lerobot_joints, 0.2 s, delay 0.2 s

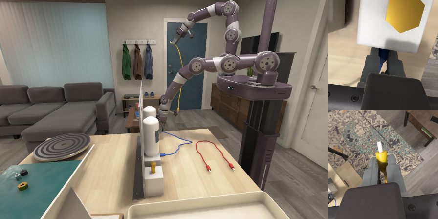R joints 43 -8 9 99 11 39 -17, 394 -466 632, 56 -35 -75, -53 -85 0, 15. L joints -25 93 -12 64 -13 24 36, 563 -22 59, 22 0 -98, 0 -100 0, 15. Torso joints 926. Base. Camera 632 939 540, -10 -94 -33, -99 11 -1
{"right_j1.pos": 42.9, "right_j2.pos": -7.8, "right_j3.pos": 8.9, "right_j4.pos": 99.2, "right_j5.pos": 11.4, "right_j6.pos": 39.2, "right_j7.pos": -17.2, "right_grip.pos": 16, "left_j1.pos": -24.6, "left_j2.pos": 93.2, "left_j3.pos": -11.6, "left_j4.pos": 63.9, "left_j5.pos": -12.8, "left_j6.pos": 23.6, "left_j7.pos": 36.1, "left_grip.pos": 16, "t1.pos": 925.8, "forward.pos": 0.0, "left.pos": 0.0, "turn_left.pos": 0.0}

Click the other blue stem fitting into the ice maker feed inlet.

{"right_j1.pos": 42.5, "right_j2.pos": -7.6, "right_j3.pos": 8.9, "right_j4.pos": 99.1, "right_j5.pos": 10.9, "right_j6.pos": 39.3, "right_j7.pos": -16.5, "right_grip.pos": 0, "left_j1.pos": -24.7, "left_j2.pos": 92.5, "left_j3.pos": -11.0, "left_j4.pos": 65.4, "left_j5.pos": -18.5, "left_j6.pos": 19.8, "left_j7.pos": 41.9, "left_grip.pos": 0, "t1.pos": 925.5, "forward.pos": 0.1, "left.pos": 0.0, "turn_left.pos": 0.0}
